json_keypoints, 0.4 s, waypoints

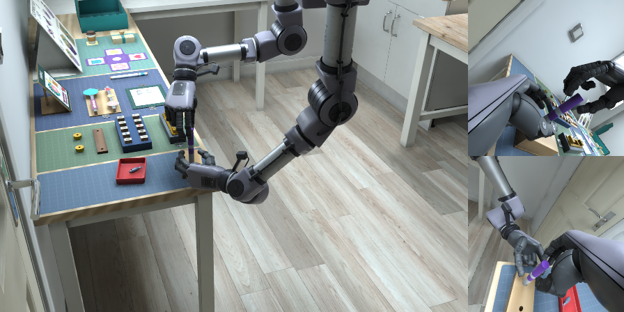R 301 -85 139, -4 9 -100, 37 93 7, 34, tips 15 22 124, 23 72 125, 5 71 125, -11 40 66, -27 37 59. L 298 -65 75, 14 -99 0, -99 -14 0, 36, tips 15 -21 125, 23 -72 125, 5 -72 125, -11 -40 66, -27 -38 59. Base. Camera 444 1184 854, -18 -83 -53, -98 21 1
{"right": {"points": [305.5, -95.9, 257.9, 290.9, -110.0, 136.7, 310.9, -60.2, 140.4], "thumb": [14.5, 22.5, 123.9], "index": [22.7, 71.5, 125.5], "middle": [5.0, 71.0, 124.8], "ring": [-11.3, 40.3, 66.2], "little": [-27.0, 37.3, 59.2]}, "left": {"points": [281.5, 54.3, 75.1, 270.4, -68.4, 75.2, 326.0, -60.6, 75.3], "thumb": [15.2, -21.1, 124.6], "index": [22.7, -72.2, 125.4], "middle": [5.0, -72.3, 125.1], "ring": [-11.3, -39.9, 65.9], "little": [-27.0, -37.6, 59.4]}, "base": [0.0, 0.0, 0.000]}

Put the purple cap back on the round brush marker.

{"right": {"points": [291.7, -95.4, 313.0, 276.9, -109.4, 191.7, 296.9, -59.7, 195.4], "thumb": [14.4, 22.6, 123.9], "index": [22.8, 71.5, 125.0], "middle": [5.0, 71.1, 124.8], "ring": [-11.5, 40.2, 65.6], "little": [-27.3, 37.6, 58.9]}, "left": {"points": [272.6, 114.0, 98.3, 261.6, -8.7, 98.4, 317.0, -0.9, 98.4], "thumb": [15.4, -21.2, 124.6], "index": [22.8, -72.2, 125.3], "middle": [5.0, -72.4, 125.1], "ring": [-11.4, -40.5, 65.4], "little": [-27.3, -37.5, 59.5]}}
